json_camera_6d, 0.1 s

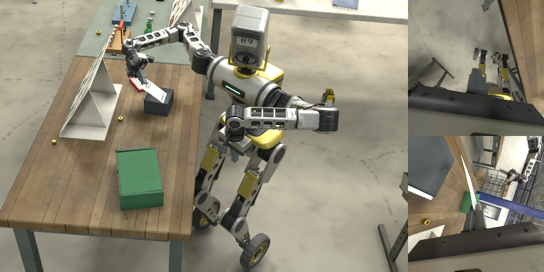R -258 -231 2054, 39 81 -44, 57 -59 -57, 0. L 110 79 1696, 5 67 74, -71 -50 50, 0. Base. Camera 2199, 7 -76 -65
{"right": {"position": [-0.258, -0.231, 2.054], "rotation": [0.725, 0.030, 0.688, 0.569, -0.588, -0.574], "gripper": 0.000}, "left": {"position": [0.110, 0.079, 1.696], "rotation": [-0.705, 0.547, -0.451, -0.707, -0.501, 0.499], "gripper": 0.000}, "base": [0.000, 0.000, 0.000]}

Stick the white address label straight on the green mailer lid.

{"right": {"position": [-0.249, -0.193, 2.016], "rotation": [0.707, 0.008, 0.707, 0.567, -0.603, -0.561], "gripper": 0.000}, "left": {"position": [0.110, 0.079, 1.697], "rotation": [-0.705, 0.548, -0.450, -0.708, -0.501, 0.498], "gripper": 0.000}, "base": [0.000, 0.000, 0.000]}
